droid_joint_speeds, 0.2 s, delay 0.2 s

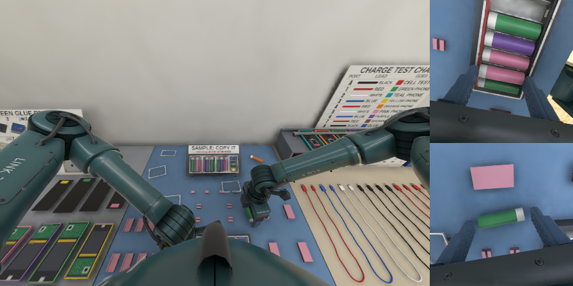R joints 92 32 -128 117 -107 56 -10, 343 -130 26, 1 1 -100, -99 -17 -1, 80. L joints 88 20 -125 134 -119 67 -148, 222 78 45, 1 0 -100, -100 -1 -1, 65. Torso joints 429. Base. Head 0 41. Camera 113 0 564, 75 0 -66, 0 -100 0

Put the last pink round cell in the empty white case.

[0.00, 0.00, 0.00, 0.00, 0.00, 0.00, 0.00, 0.43, 0.00, 0.00, 0.00, 0.00, 0.00, 0.00, -0.01, 0.28, 0.000, 0.000, 0.000, 0.00, 0.00, 0.00]
